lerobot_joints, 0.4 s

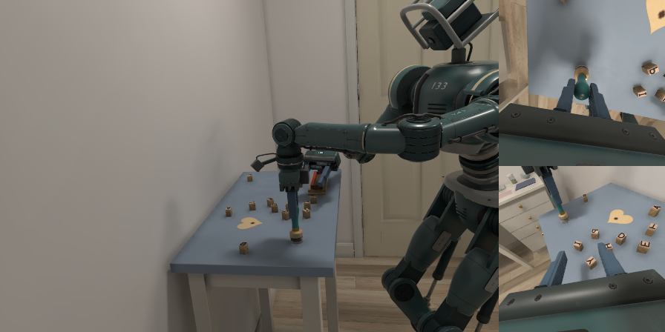R joints 25 33 -36 121 -136 52 2, 478 -39 87, 57 68 -45, 77 -64 -1, 55. L joints 86 26 -84 66 -95 93 21, 580 175 87, 0 1 -100, -32 -95 -1, 25. Torso joints 375. Base. Camera 770 1172 503, -8 -96 -27, -99 12 -10
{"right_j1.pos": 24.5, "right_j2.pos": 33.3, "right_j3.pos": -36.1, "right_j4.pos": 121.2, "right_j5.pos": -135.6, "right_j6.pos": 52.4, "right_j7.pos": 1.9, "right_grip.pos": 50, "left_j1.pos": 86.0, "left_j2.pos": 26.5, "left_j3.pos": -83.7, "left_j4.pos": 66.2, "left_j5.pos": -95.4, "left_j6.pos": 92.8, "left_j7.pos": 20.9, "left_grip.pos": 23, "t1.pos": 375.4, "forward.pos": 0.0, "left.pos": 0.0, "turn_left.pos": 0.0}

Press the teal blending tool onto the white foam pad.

{"right_j1.pos": 24.5, "right_j2.pos": 33.3, "right_j3.pos": -36.1, "right_j4.pos": 121.2, "right_j5.pos": -135.5, "right_j6.pos": 52.3, "right_j7.pos": 1.9, "right_grip.pos": 50, "left_j1.pos": 85.0, "left_j2.pos": 26.4, "left_j3.pos": -84.1, "left_j4.pos": 66.1, "left_j5.pos": -96.0, "left_j6.pos": 91.5, "left_j7.pos": 20.8, "left_grip.pos": 0, "t1.pos": 375.4, "forward.pos": 0.0, "left.pos": 0.0, "turn_left.pos": 0.0}
